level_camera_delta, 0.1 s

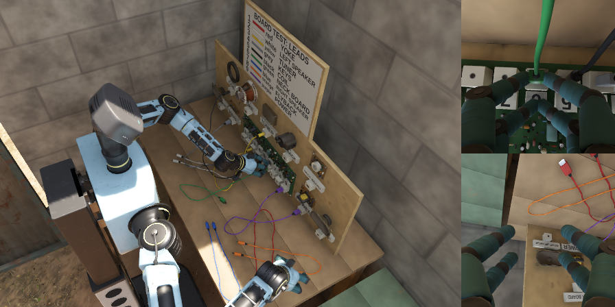R 186 1113 491, 38 82 43, -74 0 67, 50, tips 19 -33 131, 19 33 131, -19 33 131, -19 -33 131. L 141 1238 1027, 74 56 36, -46 4 89, 10, tips 18 11 130, 19 -15 131, -19 -5 130, -19 5 130. Base. Camera 1318, 0 75 66, 100 0 0

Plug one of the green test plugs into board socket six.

R500500500500500500501t500500501i500500500m500501500r500500500 L498500499500500500501t500502500i500498500m500498500r500502500 B500500500
